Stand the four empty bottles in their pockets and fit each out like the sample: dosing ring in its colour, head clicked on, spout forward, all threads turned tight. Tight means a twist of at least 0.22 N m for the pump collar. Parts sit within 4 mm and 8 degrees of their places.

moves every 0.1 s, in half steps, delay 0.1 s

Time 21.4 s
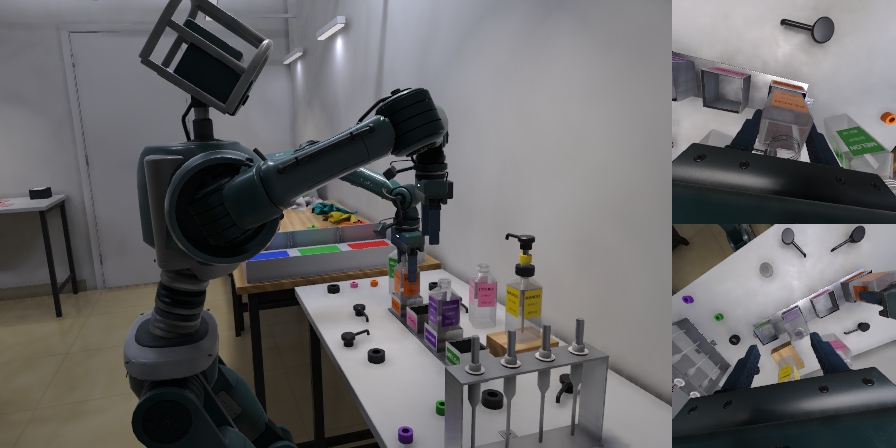C512 R551563507500600500496500600070e531500435 L545604564500600500473500596056e484524601

L500502500
hold
L500496500
L500480500
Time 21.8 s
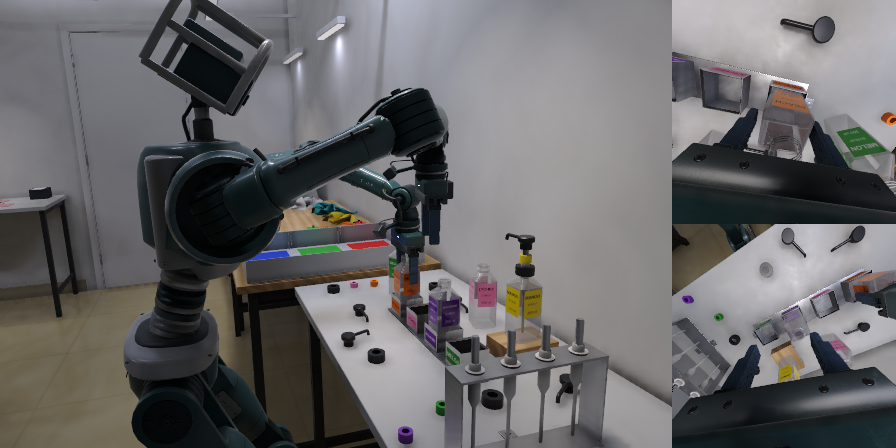C512 R551563507500600500496500600070e531500435 L545604564500600500473500596071e484524601

L500458500
L500430500
L495410502500498500500
L476406517500490500500
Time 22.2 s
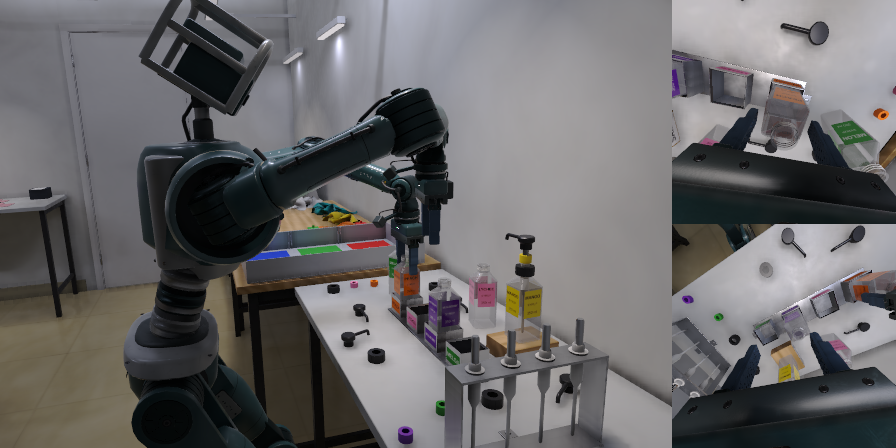C512 R551563507500600500496500600070e531500435 L545596564500600500472500596071e483520602

L454414535500480500500
L431428548500472500500
L421438555499466502500
L415444558499464502500e409476549
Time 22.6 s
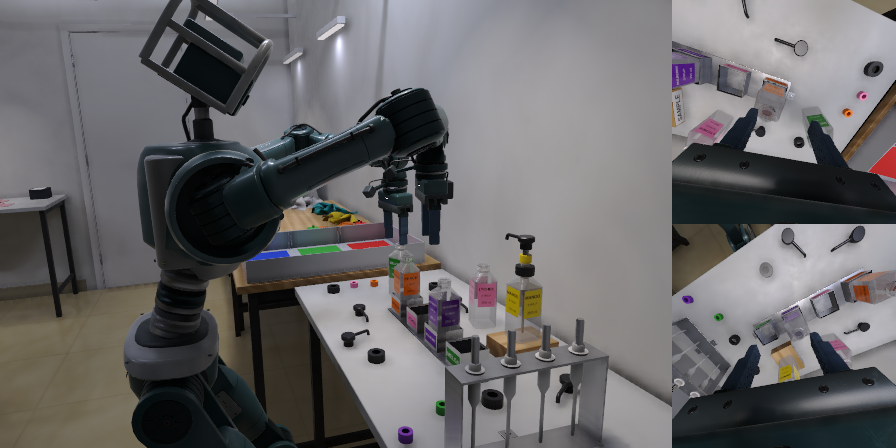C512 R551563507500600500496500600070e531500435 L536577570501600500460500592071e472512609

L414448560499466502500
L416454561500466500500
L421462555499470502500
L438478543501478503500
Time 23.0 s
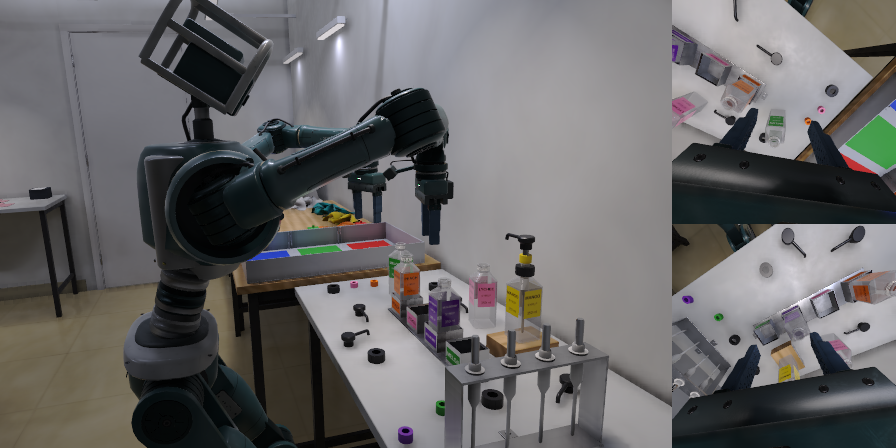C512 R551563507500600500496500600070e531500435 L518566582501600500439501579071e452509619

L458490531501488503500
L479498516
L492500507
L499502502500500500500
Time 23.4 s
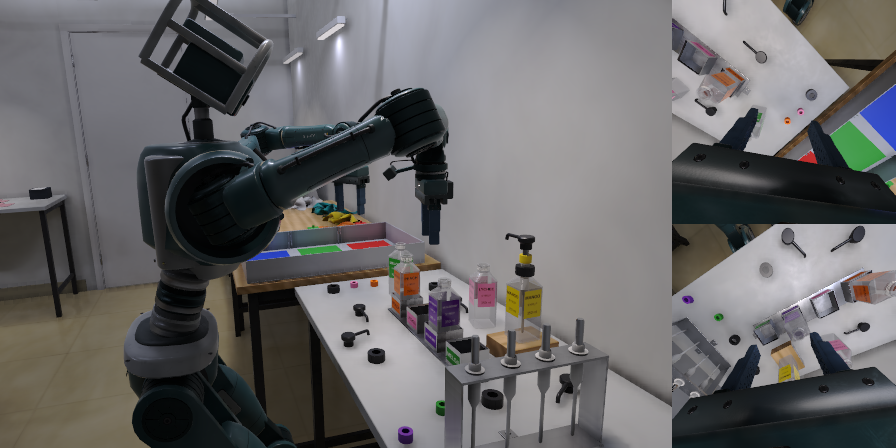C512 R551563507500600500496500600070e531500435 L509563589500600500431500572071e441512622

hold
hold
B508500500
B523501500
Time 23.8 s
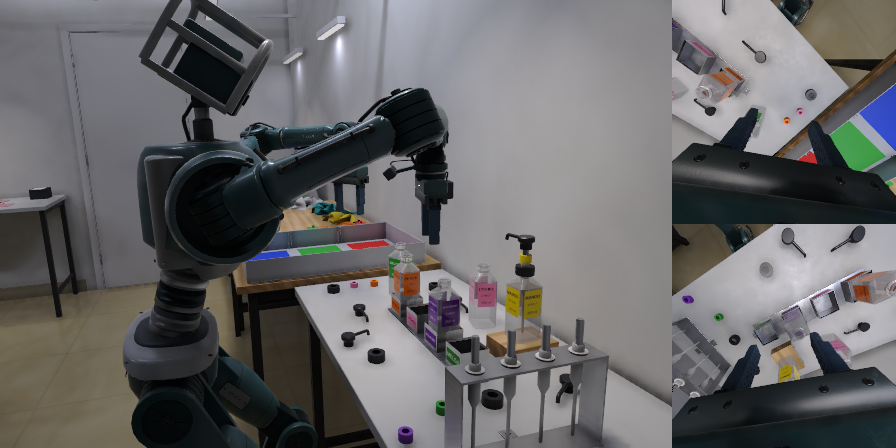C512 R551563507500600500496500600070e531500435 L508563589500600500431500572071e441512622

R504502500 B539501500
B550501500
B557501500
B557501500
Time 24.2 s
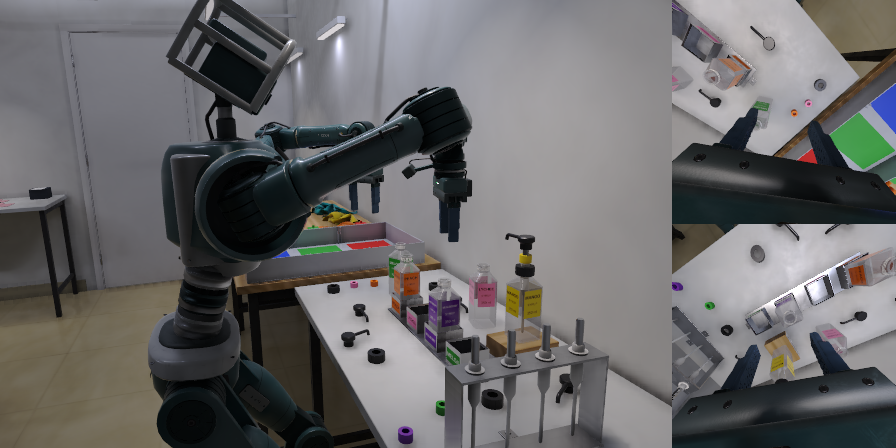C512 R564563511500600500496500600070e544500439 L522563594500600500431500572071e455512627

L500500500 B551501500
B539501501
B524500501
hold
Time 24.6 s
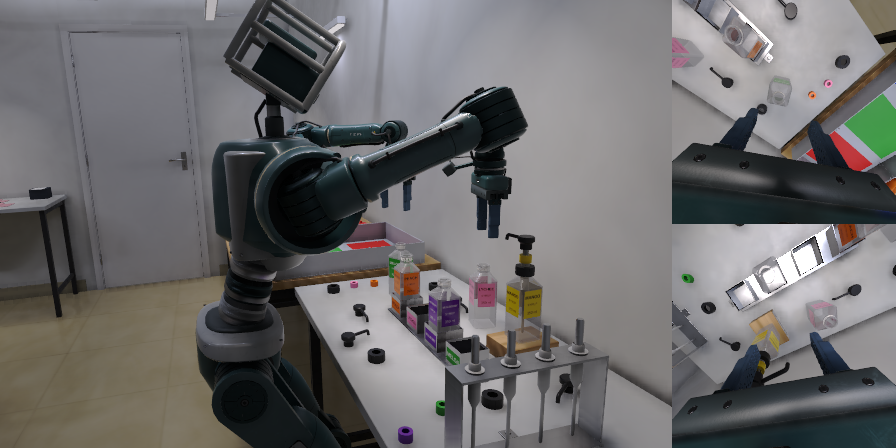C512 R586563518500600500496500600070e565500445 L543563600500600500431500572071e475512633

hold
hold
hold
hold
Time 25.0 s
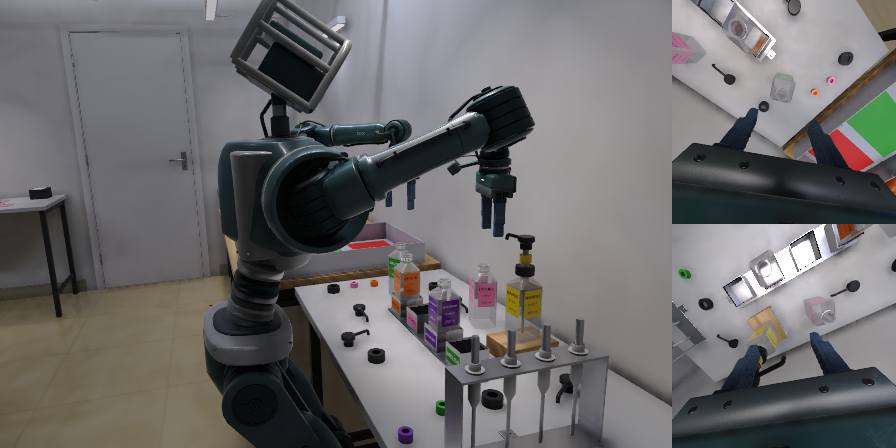C512 R586563518500600500496500600070e567500446 L544563600500600500431500572071e477512634

hold
hold
R495498520500500500508 L500520500500500500508
R492502543 L501544498
